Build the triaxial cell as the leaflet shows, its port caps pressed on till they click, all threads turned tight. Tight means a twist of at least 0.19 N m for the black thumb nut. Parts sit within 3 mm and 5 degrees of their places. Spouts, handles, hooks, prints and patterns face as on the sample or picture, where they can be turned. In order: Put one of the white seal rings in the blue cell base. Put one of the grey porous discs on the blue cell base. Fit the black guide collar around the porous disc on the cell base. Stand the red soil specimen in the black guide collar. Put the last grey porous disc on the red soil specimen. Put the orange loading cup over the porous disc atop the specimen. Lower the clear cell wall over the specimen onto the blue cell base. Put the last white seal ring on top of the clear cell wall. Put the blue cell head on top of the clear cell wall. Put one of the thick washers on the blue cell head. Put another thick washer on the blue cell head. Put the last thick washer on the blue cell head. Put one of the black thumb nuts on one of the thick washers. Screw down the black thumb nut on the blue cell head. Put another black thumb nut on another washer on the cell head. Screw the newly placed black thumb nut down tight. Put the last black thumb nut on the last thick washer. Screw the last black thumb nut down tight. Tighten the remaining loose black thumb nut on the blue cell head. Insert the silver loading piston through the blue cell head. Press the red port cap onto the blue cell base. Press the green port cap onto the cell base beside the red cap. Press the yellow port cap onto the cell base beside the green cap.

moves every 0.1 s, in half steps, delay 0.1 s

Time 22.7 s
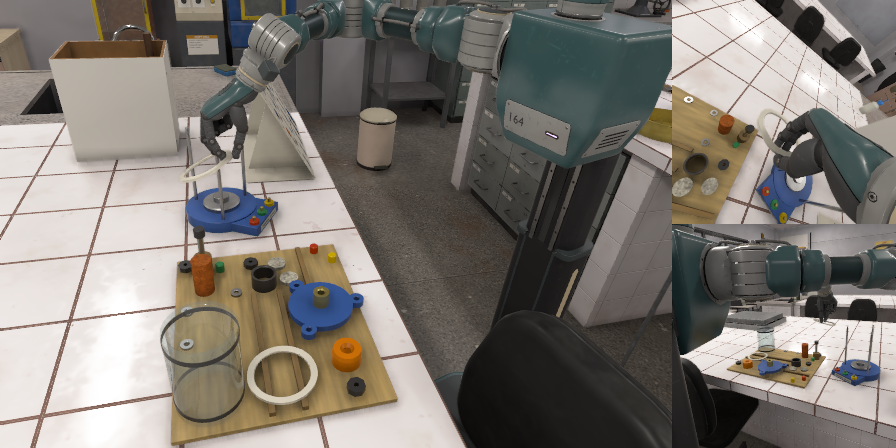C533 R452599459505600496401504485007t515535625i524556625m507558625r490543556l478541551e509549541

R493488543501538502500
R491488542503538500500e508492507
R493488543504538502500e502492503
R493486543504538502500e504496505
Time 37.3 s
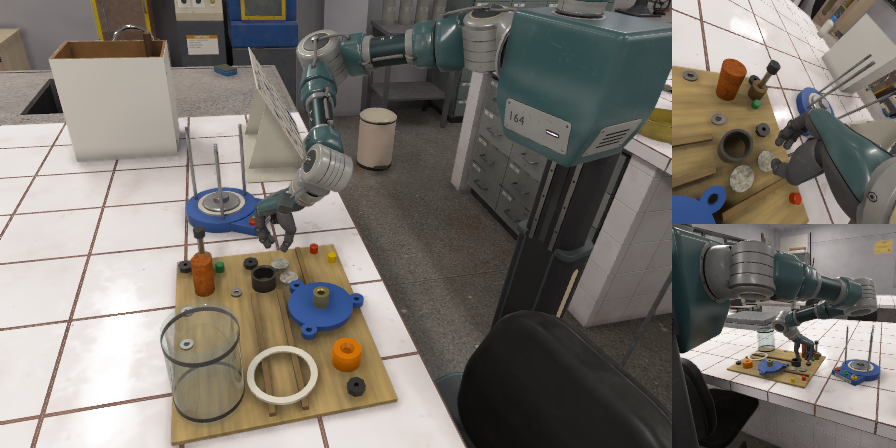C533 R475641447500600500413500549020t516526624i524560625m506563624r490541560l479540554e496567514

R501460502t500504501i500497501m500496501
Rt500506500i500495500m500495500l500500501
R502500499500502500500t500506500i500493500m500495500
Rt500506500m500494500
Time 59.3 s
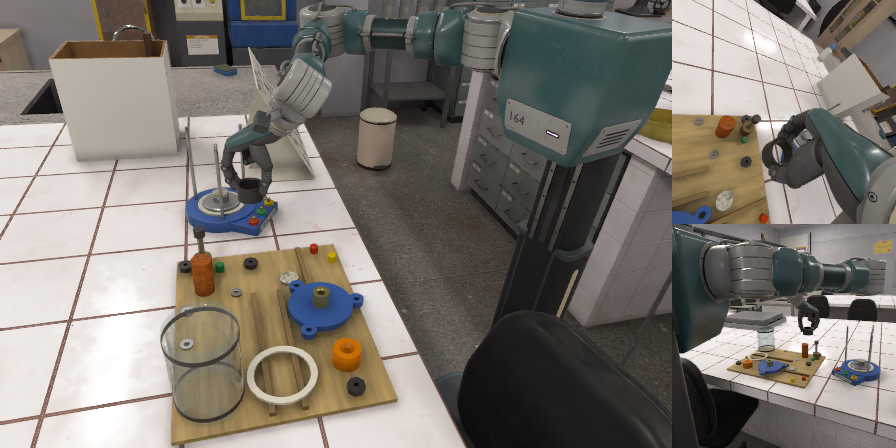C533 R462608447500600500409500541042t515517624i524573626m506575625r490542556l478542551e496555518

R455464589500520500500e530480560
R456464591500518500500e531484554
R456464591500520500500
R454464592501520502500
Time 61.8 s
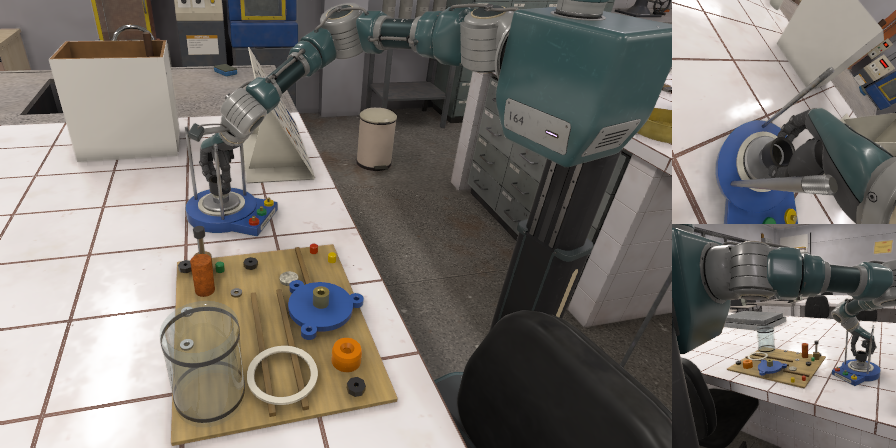C533 R435638499500600499431500572042t515517624i524573626m506575625r490542556l478542551e508558538

R503500500
R503504500
R503508500
R502508499501500502500
R502508499
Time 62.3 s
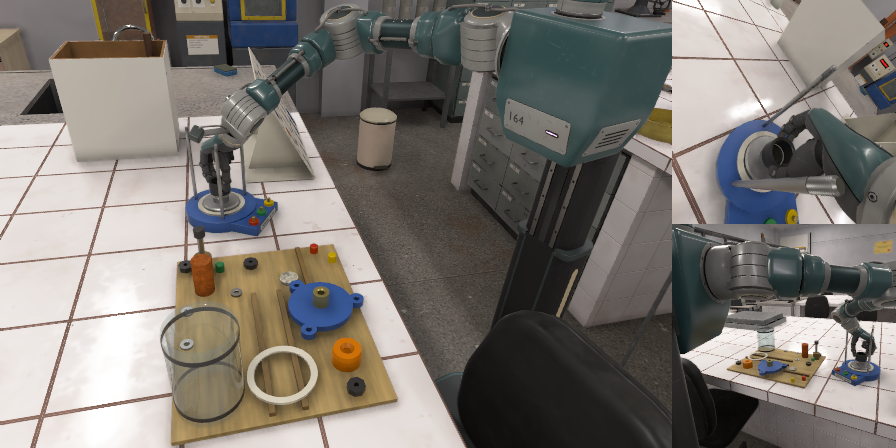C533 R435639499500600499431500572042t515517624i524573626m506575625r490542556l478542551e508559537

R503510500
R503510500
R503510500
R503508500
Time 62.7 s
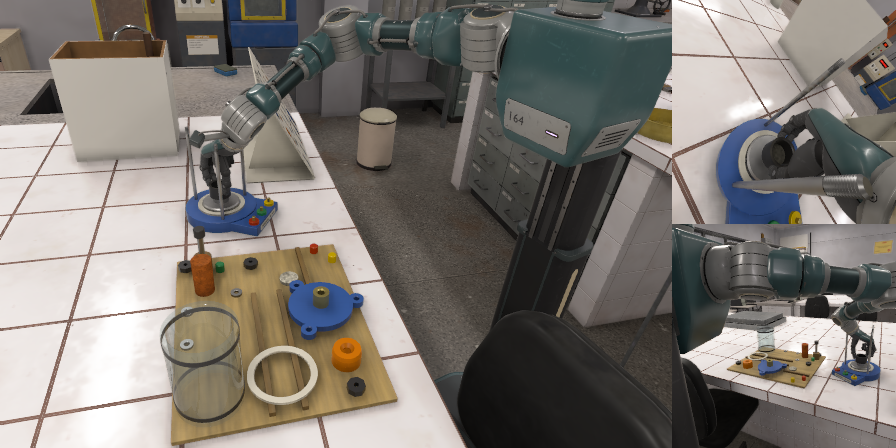C533 R434641500499600500431499572042t515517624i524573626m506575625r490542556l478542551e507560537

R503508498
R503508498
R503510500
R503510500
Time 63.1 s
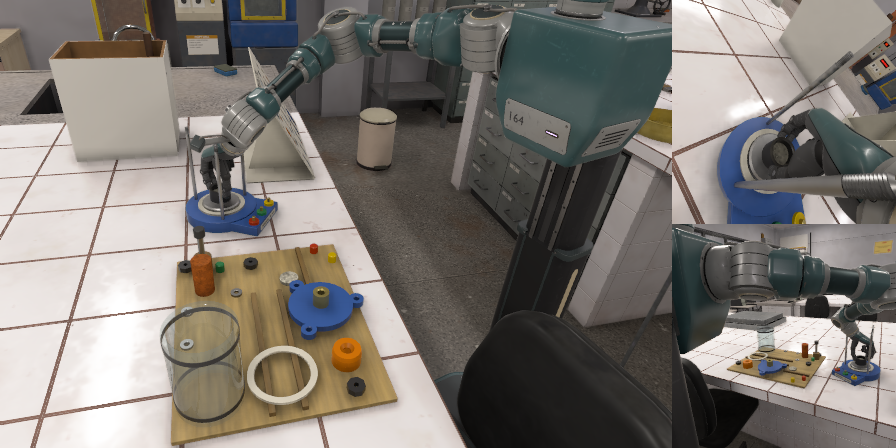C533 R434644499499600500431499572042t515517624i524573626m506575625r490542556l478542551e507561536

R503510498
R503498500
hold
R502498499
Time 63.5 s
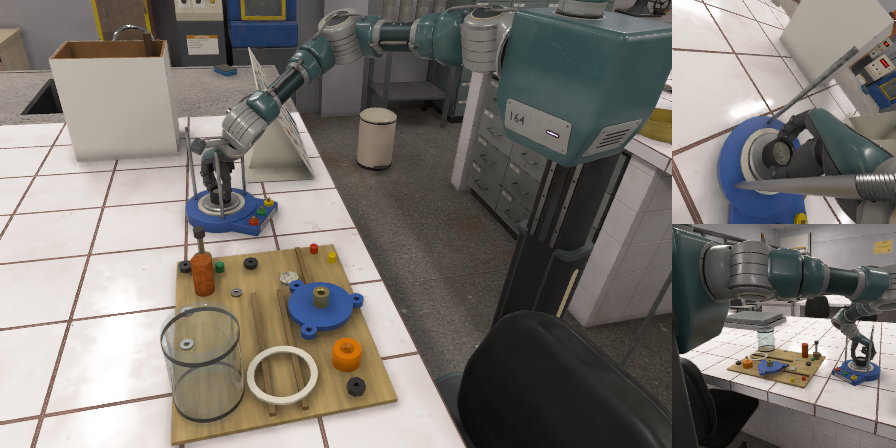C533 R435645500499600500431499572042t515516624i524573625m506574625r490542556l478542551e507561536

hold
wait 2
Rt502511499i500495499m500494499r500501500
Rt501504500i500498500m500498500
Rt500499500i500501500m500501500r500499500
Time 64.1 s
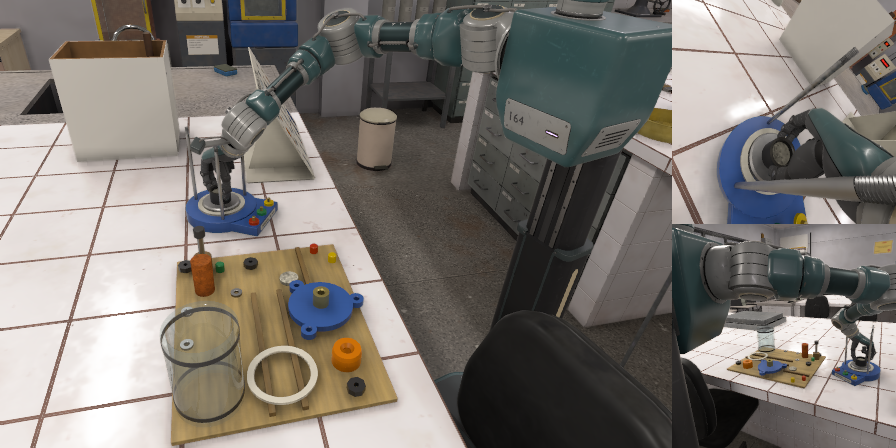C533 R434645500499600500431499572043t516516625i524573625m506574625r490543556l478542551e507561536

Rr500499500
Rt500499500i500502500m500502500
Rt500498500i500503500m500502500
Rt500495500i500506500m500505500r500500501l500500501
Rt499493500i500510500m500508500r500499504l501497503
Rt499496500i500508500r500499503l501498505
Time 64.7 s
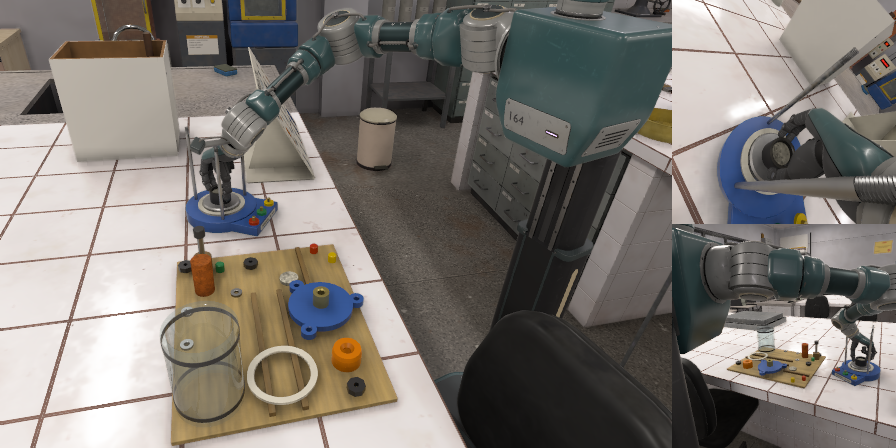C533 R434645500499600500431499572052t516511625i524579626m506579625r490542556l478542551e507561536

Rr500499506l500499503
Rr500499505l500500505
Rr500500504
Rr500500502l501499504
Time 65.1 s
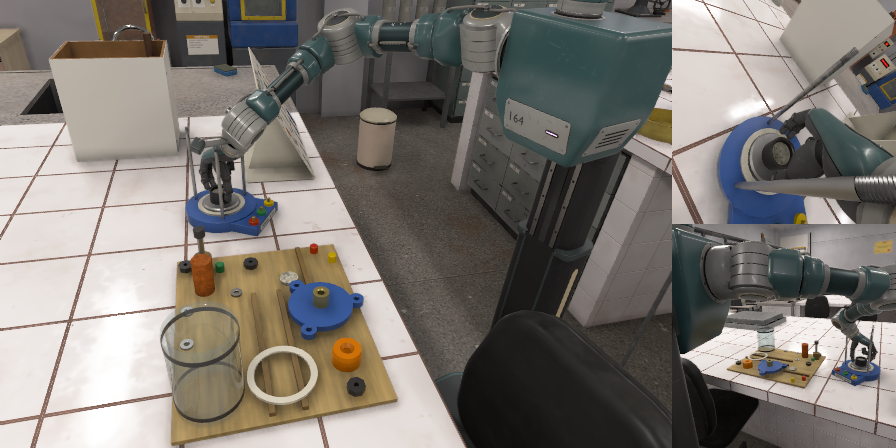C533 R434645500499600500431499572061t515508625i524585626m506584625r490540563l478540557e507561536

Rr500500502l500500502
Rr500500502l500500501
hold
R504496499
R504480499
R503456498
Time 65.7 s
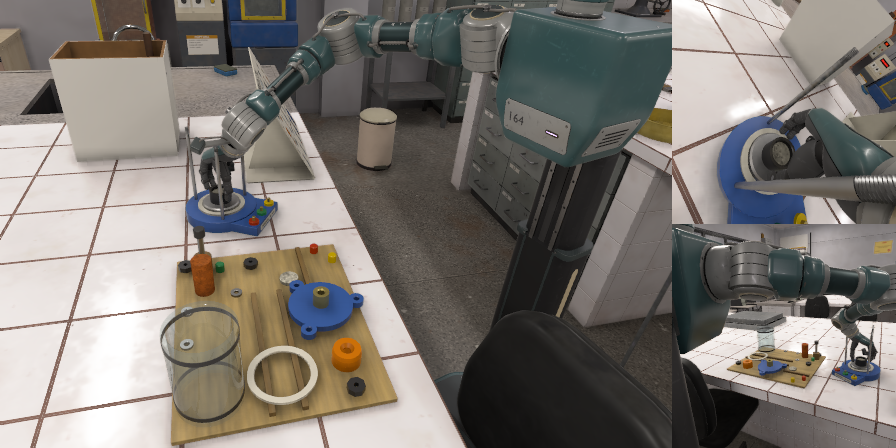C533 R434644500499600500431499572061t515508625i524585626m506584625r490540566l478539559e507561536

R503426498
R503404500
R503392500
R503390498
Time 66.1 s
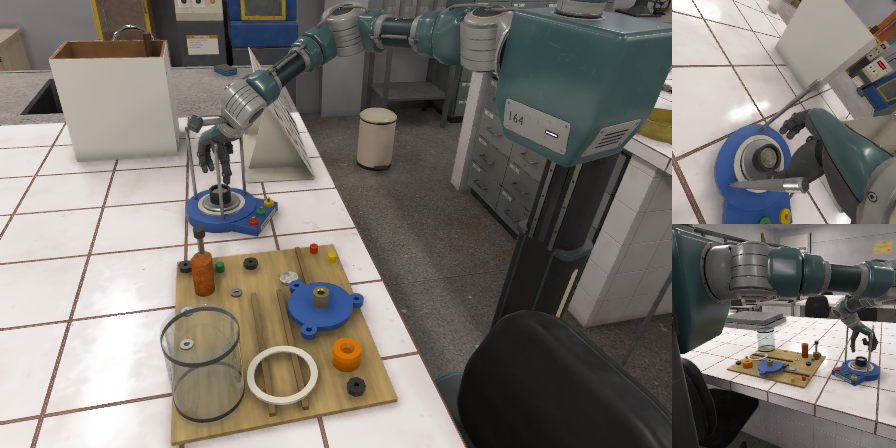C533 R434630500499600500431499572061t515508625i524585626m506584625r490540566l478539559e509557540

R502392493502498499500
R504396485t500501500i500498500m500498500e498474501
R506420465500494500500t500504500i500496500m500495500e490478490
R508450441500490500500i500496500m500495500
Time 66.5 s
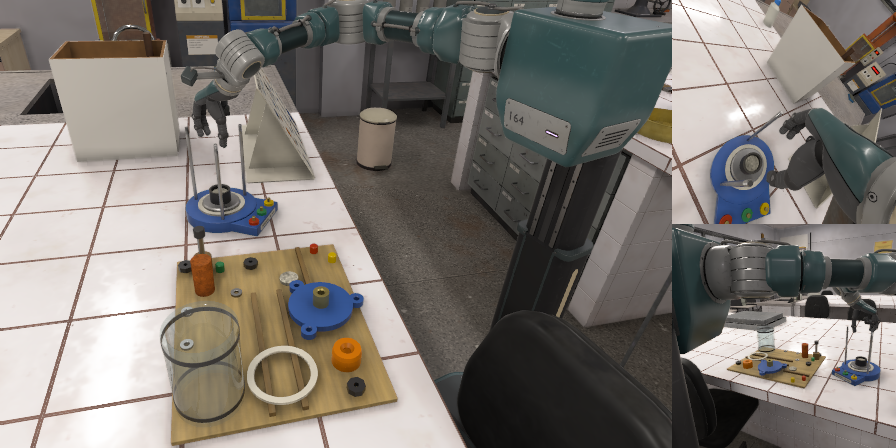C533 R435607498499600500430499571061t515509625i524585626m506584625r490540566l478539559e510552542

R510488420500486500500t500504500i500496500
R513518405500484500500t500500499i500499500m500499500
R514538399500484500500t500504500i500497500m500497500r500500499
R512542400500484500500t500501500i500499500m500499500r500499500e465512444
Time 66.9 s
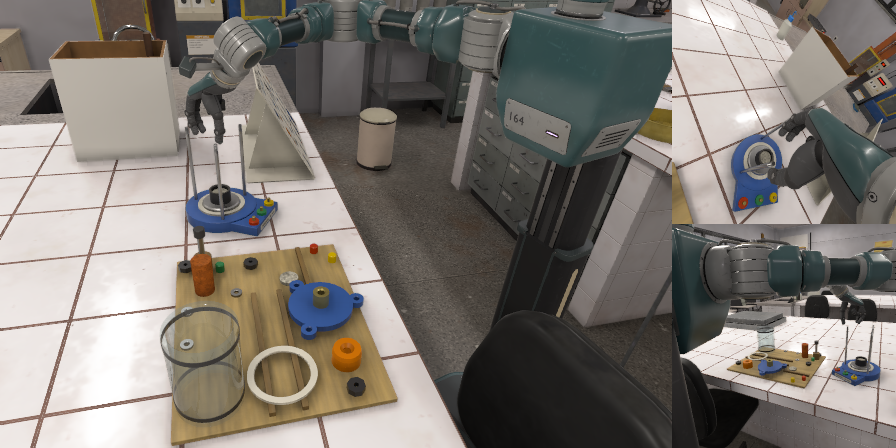C533 R436603482499600500423499564052t515513625i524580626m506579625r490540566l478539559e505551535

R514544402500482500500t500503500i500498500m500499500e467512440
R514542402500482500500t500501500i500500499m500501500r500500501e471516442
R514544402500482500500e472520436
R512542400500484500500
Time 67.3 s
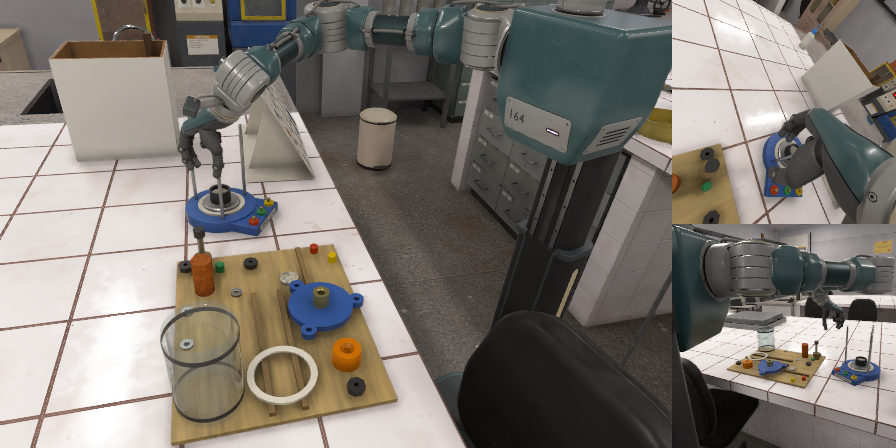C533 R439612460500600500416500554048t515515624i524578625m506578625r490540566l478539559e497554522

R514542402500484500500i500500501
R514544402498482501500i500500501
R513542405498484501500
R513542415500486500500e490520430
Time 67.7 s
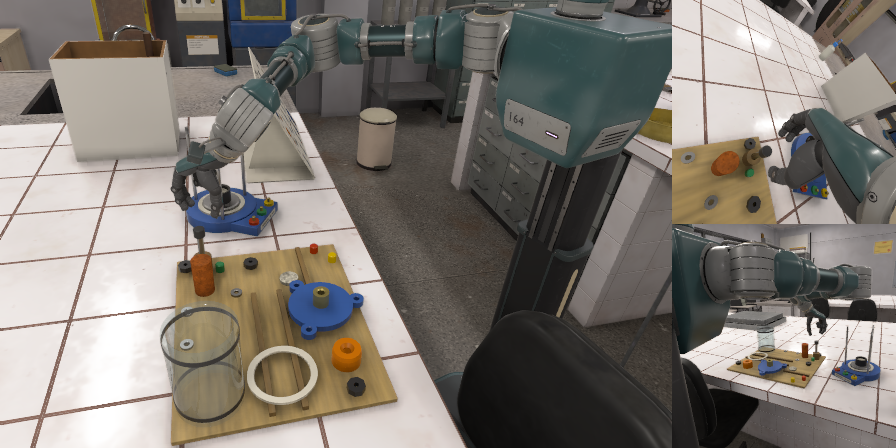C533 R441622439500600500409500542049t515515624i524579626m506579625r490540566l478539559e492559506

R510542440500490500500
R505542471500494500500
R504528492
R503508498
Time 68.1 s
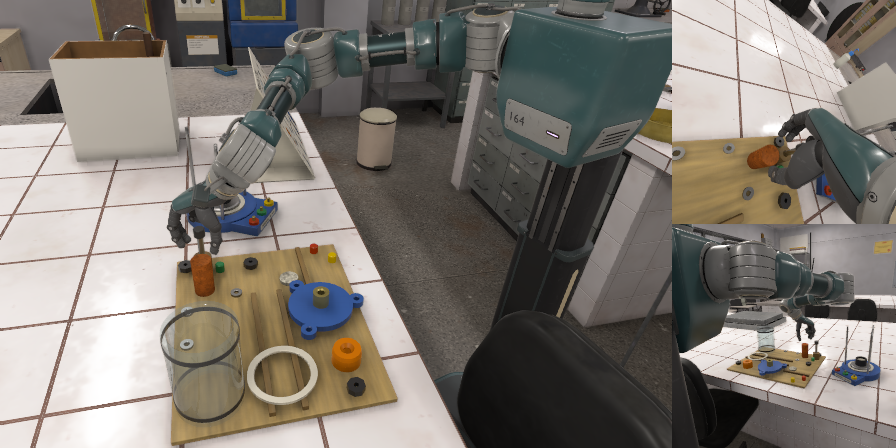C533 R442632425500600501406500535049t515515624i524579626m506579625r490540566l478539559e491564495

R503500498498500501500
hold
R503498500
hold
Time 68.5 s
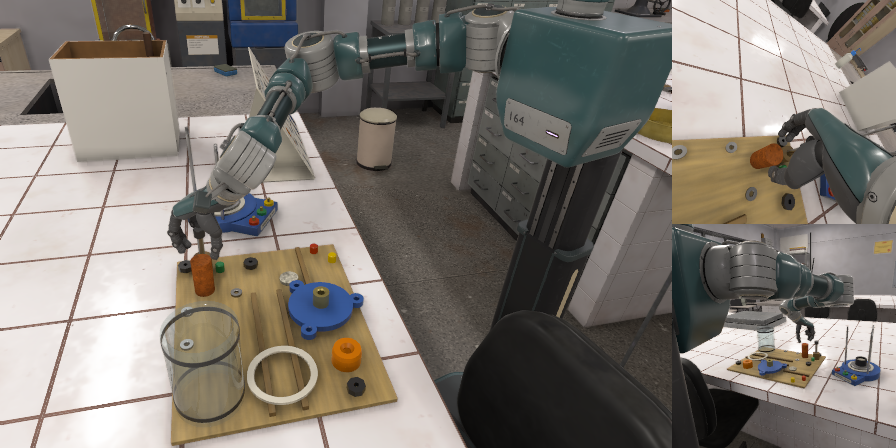C533 R442633425500600500406500535049t515515624i524579626m506579625r490540566l478539559e491565494

hold
hold
R503510500
R503524500
R503528500
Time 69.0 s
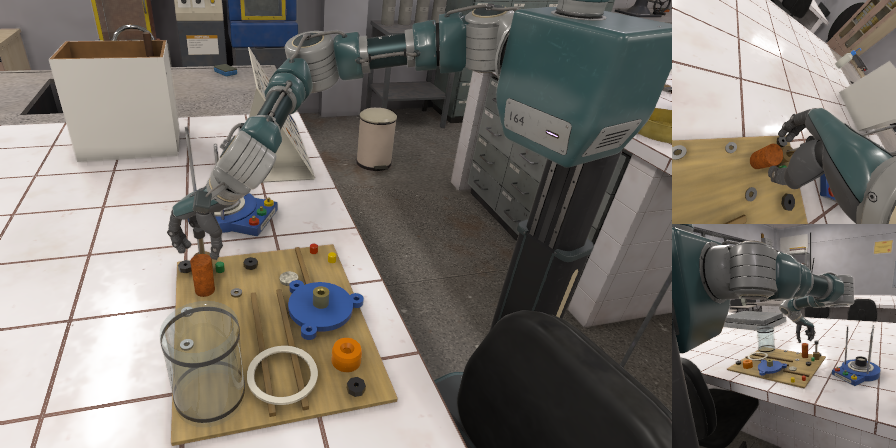C533 R442634425500600500406500535049t515515624i524579626m506579625r490540566l478539559e491565495

R503524498
R503520498
R503516500
R503508500
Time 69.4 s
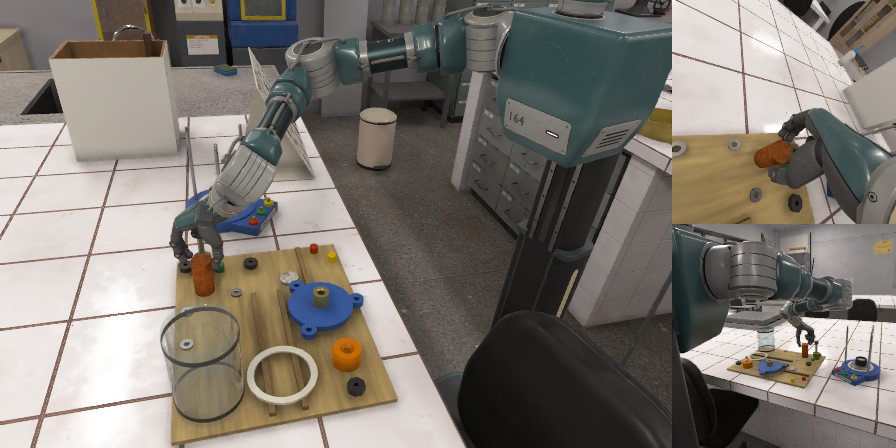C533 R442640425500600500406500535049t515515624i524579626m506579625r490540566l478539559e492568493

hold
hold
R503500500t500503500i500497500m500497500
Rt500505500i500495500m500495500
Rt500505500i500494500m500495500
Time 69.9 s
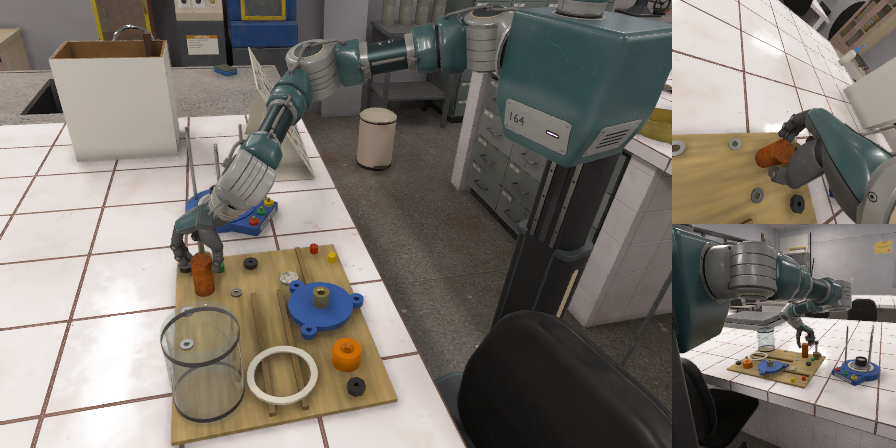C533 R442641425500600500406500535046t515516624i524577626m506577625r490540566l478539559e492569493

Rt500504500i500494500m500495500
Rt500504500i500494500m500495500
Rt500504500i500494500m500495500
Rt500501500i500494500m500495500
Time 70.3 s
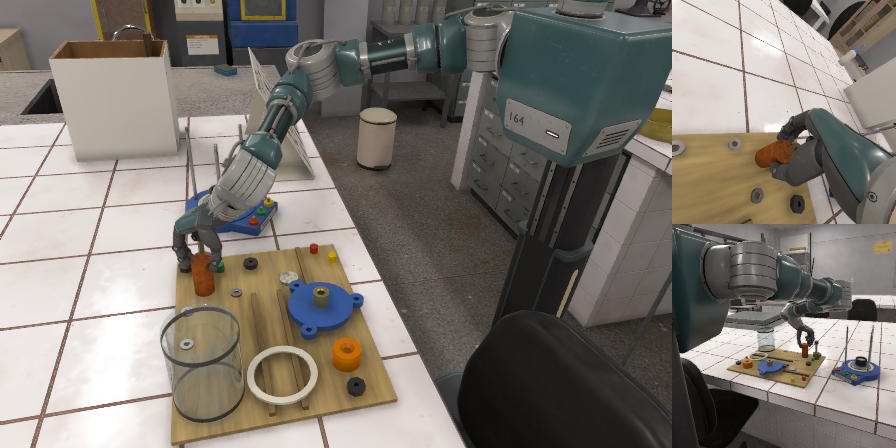C533 R442641425500600500406500535035t515521625i524570626m506571625r490540566l478539559e492569493

Rt500503499i500498499m500499499
Rt501508498i499497498m500497498r500500498l501500499
Rt501515497i499495498m500496498r500500497l501500497
hold
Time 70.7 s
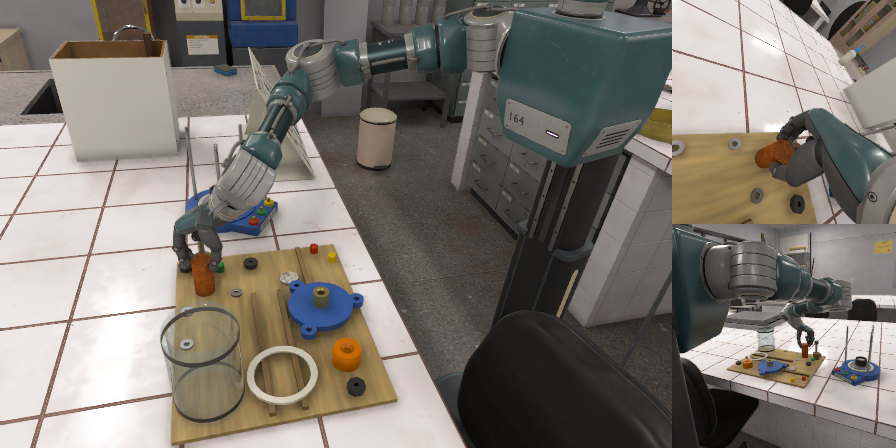C533 R442641425500600500406500535033t515522624i524569625m506570625r490540565l479539559e492569493

Ri499493499m500495499r500500497
Rr500500497l501501498
Rm500494498l501501498
Rr500500497l500500498
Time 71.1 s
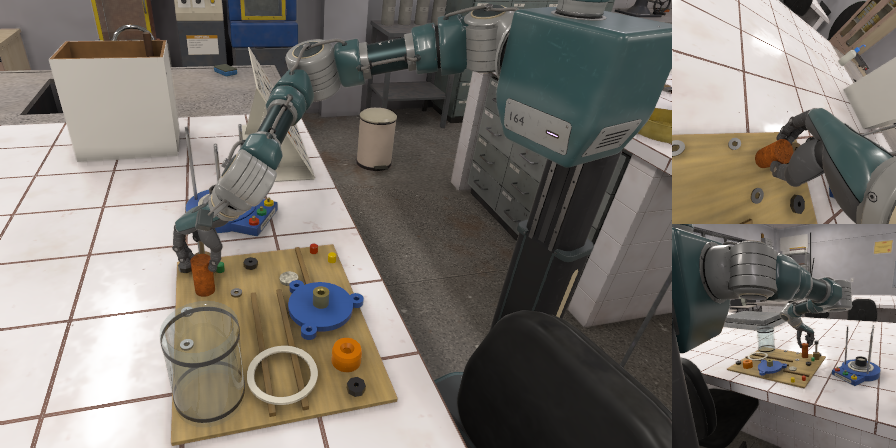C533 R442641425500600500406500535032t515523624i524569625m506570625r490540562l479540556e492569493

R504494499l500500498
R504474499r500500497l500500498e496484501
R502450499
R500422500r500501498l500501498
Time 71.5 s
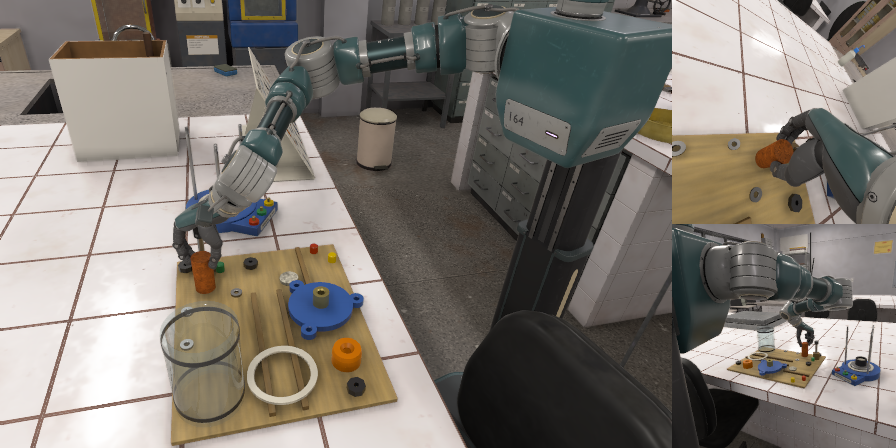C533 R442638425500600500406500535032t515522624i524569625m506570625r490540559l479540553e492568494

R504402502
R501392514500502500500e496454521
R500396530500506500500r499501499l500501499e498450527
R497408550500510500500
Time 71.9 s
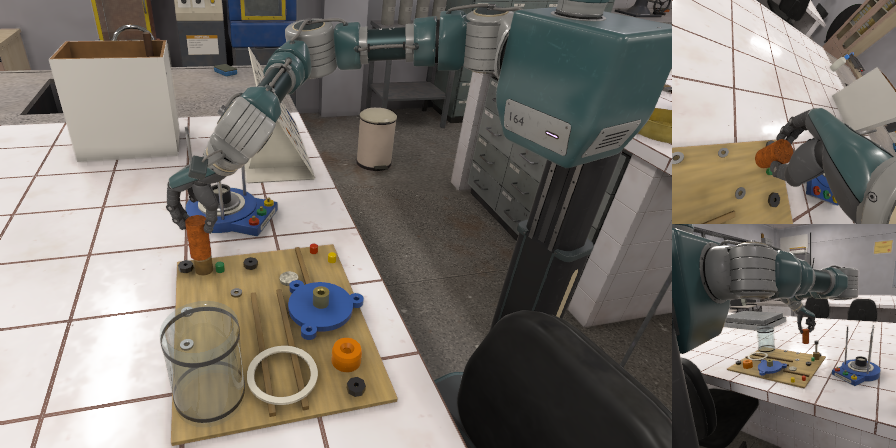C533 R442617428500600500407500536032t515522624i524569625m506570625r490541557l478541552e491559498

R496422568500512500500
R496436584500514500500r500502499
R494446592500516500500
R494452595502516499500
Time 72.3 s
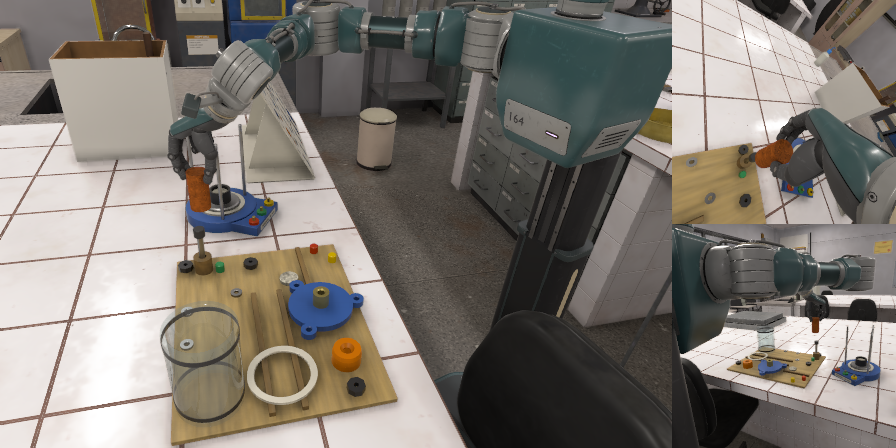C533 R440602444500600500411500545032t515522624i524569625m506570625r490542556l478542551e493552509

R494452595502516499500e523480563
R494454595500516500500e527480559
R494452595500518500500e530486560
R494454595500518500500e530490553
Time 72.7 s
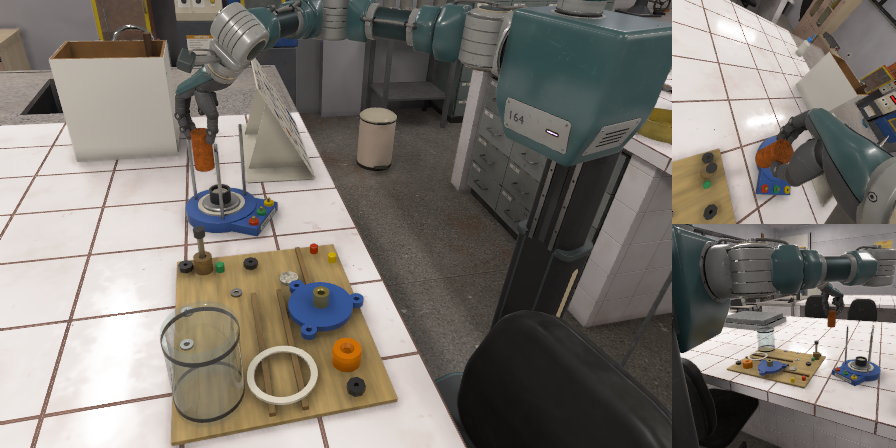C533 R438592465500600500417500556032t515522624i524569625m506570625r490543556l478542551e498548524

R492454596500516500500e531490551
R494458598500516500500e532494549
R494466595500516500500e531492541
R496492584500516500500
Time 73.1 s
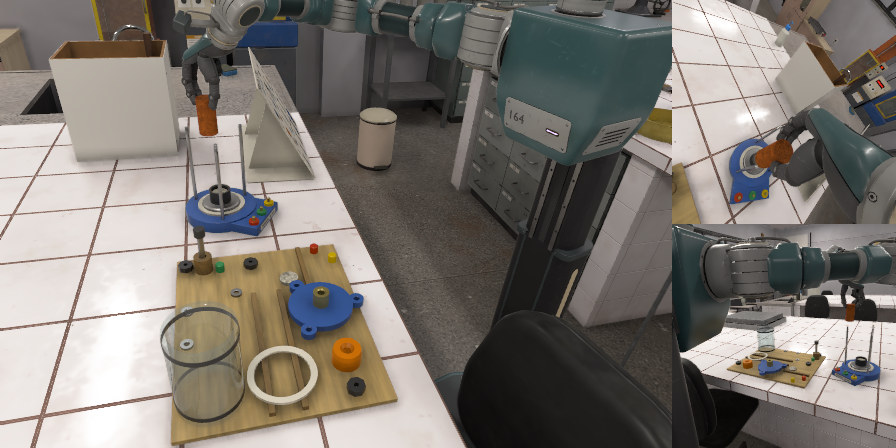C533 R436583486500600499425501566032t515522624i524569625m506570625r490543556l478542551e505546535

R497522565500512500500
R499552541501508502500
R501574522
R502584506
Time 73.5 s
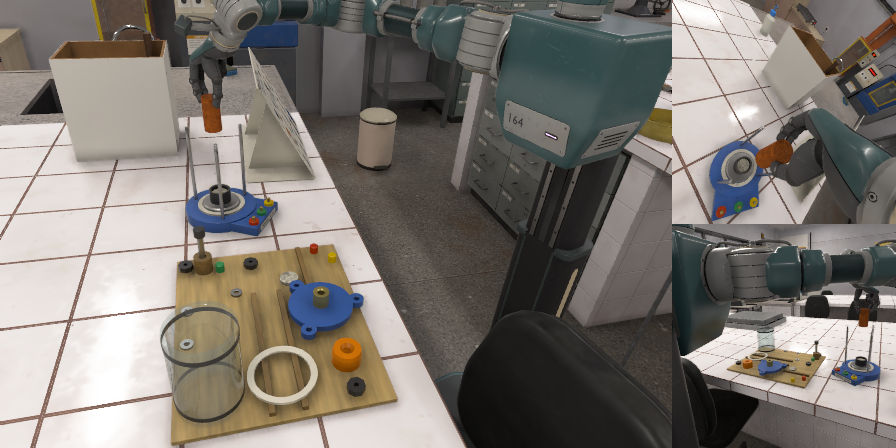C533 R435590499500600499430501571032t515522624i524569625m506570625r490543556l478542551e511547542

R503586500
R504584499
R504582499
R504580499
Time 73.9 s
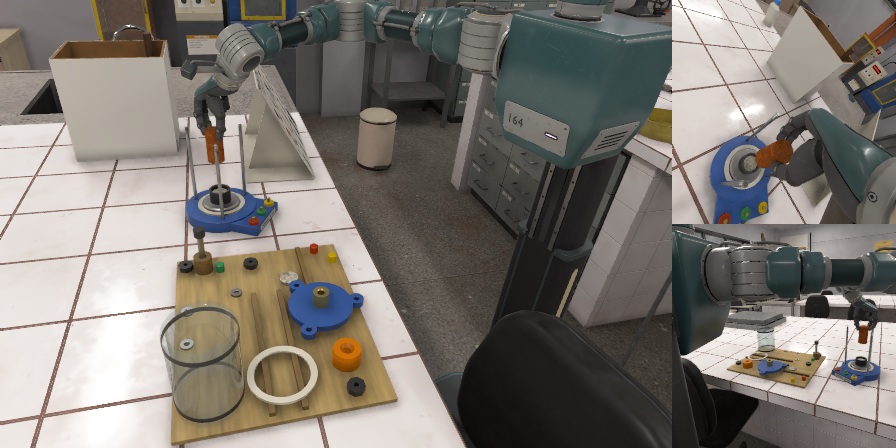C533 R435609500500600499430500571032t515522624i524569625m506570625r490543556l478542551e511551543

R504574499500500500500e492514489
R504552499e493508490
R504528499e495506494
R504510499e499504498
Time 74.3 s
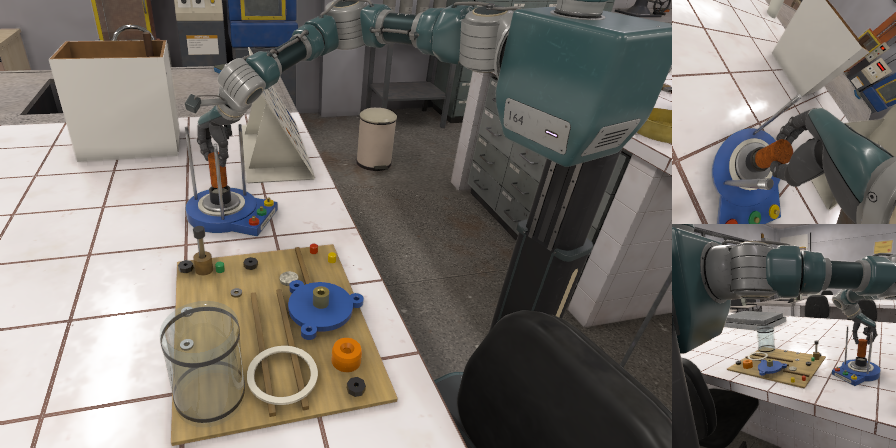C533 R435624500500600499430501572032t515522624i524569625m506570625r490543556l478542551e510554541

Re499502498
hold
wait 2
R502500499
R503504500
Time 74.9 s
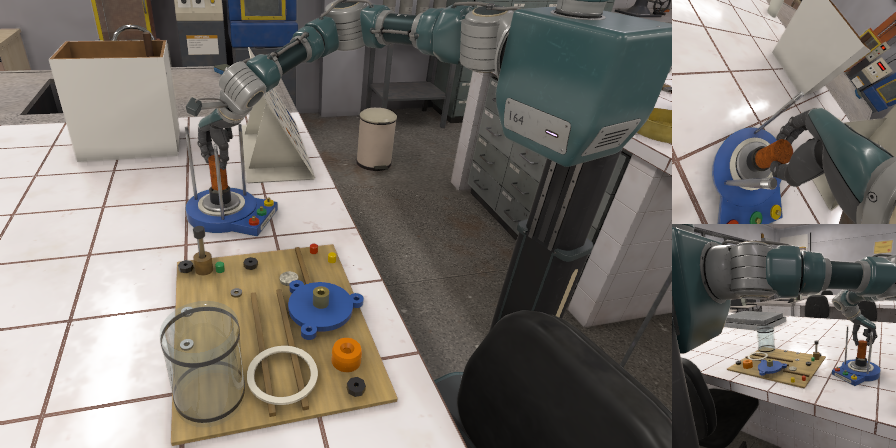C533 R435625500500600499430501572032t515522624i524568625m506570625r490543556l478542551e510555541

R503506500
R503508500
R503508500
R504508499
